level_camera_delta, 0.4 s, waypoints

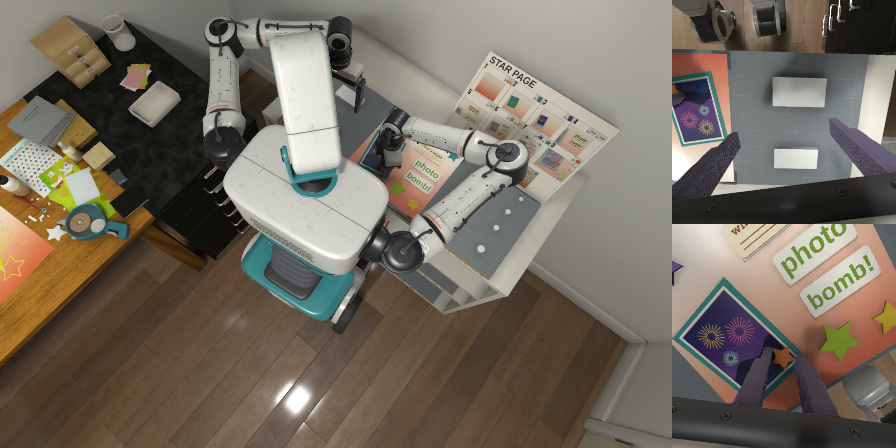R 172 1117 566, 0 100 0, 12 -1 -99, 33. L 17 1000 751, 0 100 0, -87 0 49, 128. Base. Camera 1152, 1 95 32, 100 -1 0

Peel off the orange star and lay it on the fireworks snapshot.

R500500500500500500515 L500500500 B500500500
